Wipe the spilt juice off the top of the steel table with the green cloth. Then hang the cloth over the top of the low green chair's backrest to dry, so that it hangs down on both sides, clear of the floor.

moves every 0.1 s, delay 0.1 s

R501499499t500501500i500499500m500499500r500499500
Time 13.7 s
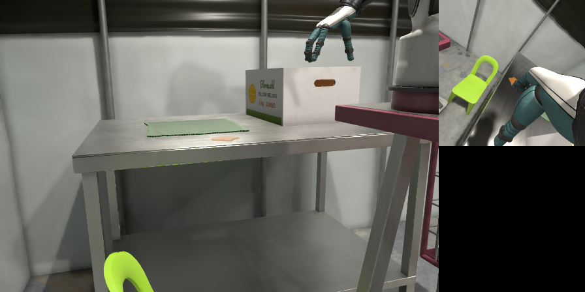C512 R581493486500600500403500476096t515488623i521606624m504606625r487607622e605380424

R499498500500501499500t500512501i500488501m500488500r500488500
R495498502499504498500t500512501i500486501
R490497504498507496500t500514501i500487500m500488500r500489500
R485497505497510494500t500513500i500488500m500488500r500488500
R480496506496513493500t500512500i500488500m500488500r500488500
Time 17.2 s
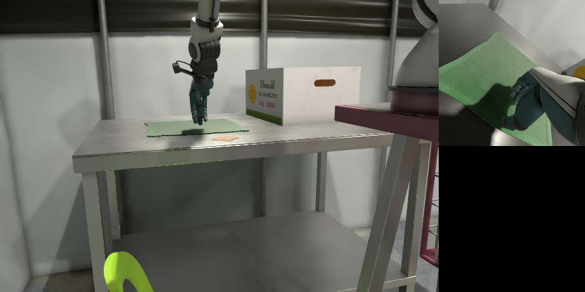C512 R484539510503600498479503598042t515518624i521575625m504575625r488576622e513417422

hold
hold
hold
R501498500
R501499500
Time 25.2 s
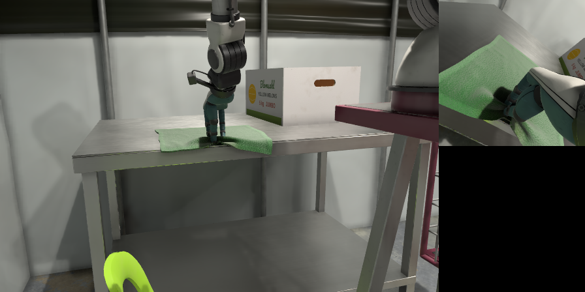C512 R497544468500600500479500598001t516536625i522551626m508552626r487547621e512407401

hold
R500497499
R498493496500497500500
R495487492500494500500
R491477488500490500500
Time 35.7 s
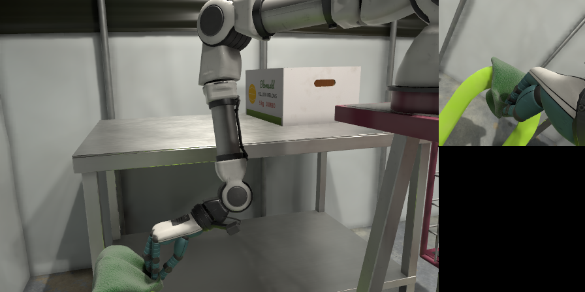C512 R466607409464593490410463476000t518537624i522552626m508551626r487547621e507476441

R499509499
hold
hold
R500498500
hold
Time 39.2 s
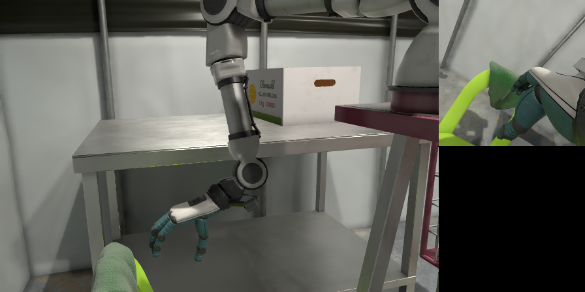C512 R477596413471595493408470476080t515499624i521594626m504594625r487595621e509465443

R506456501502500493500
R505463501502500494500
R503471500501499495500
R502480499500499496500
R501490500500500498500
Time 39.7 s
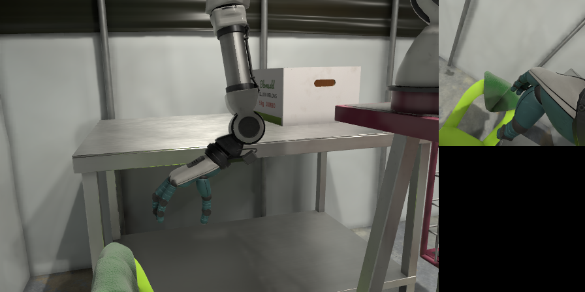C512 R480577413482598495405482475080t515499624i521594626m504594625r487595621e511438437

R501495500
hold
hold
hold
hold
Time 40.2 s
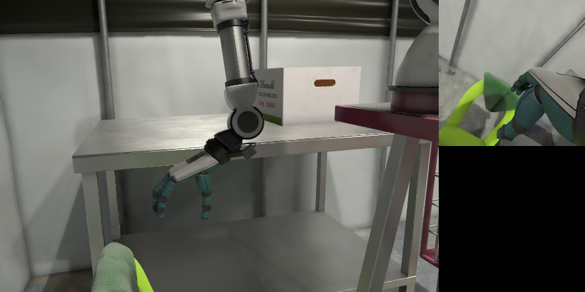C512 R480575413483599495405483475080t515499624i521594626m504594625r487595621e512435436

hold
hold
R501498499
hold
hold
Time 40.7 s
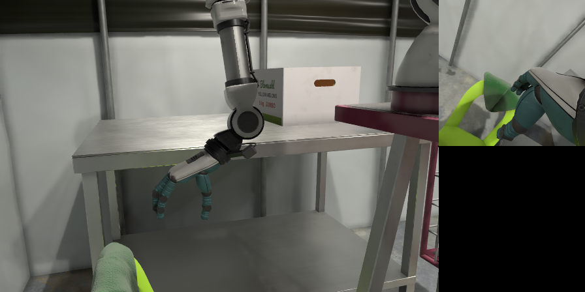C512 R480575413483599495405483475080t515499624i521594626m504594625r487595621e512435436

hold
hold
hold
hold
hold
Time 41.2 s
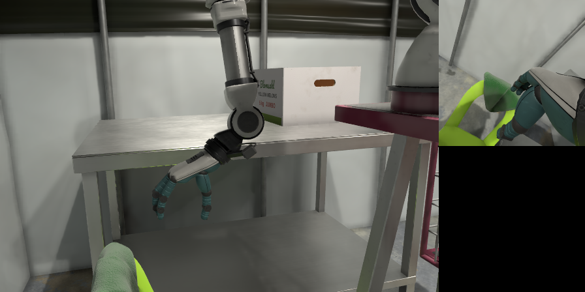C512 R480575413483598495405483475080t515499624i521594626m504594625r487595621e512435436

done
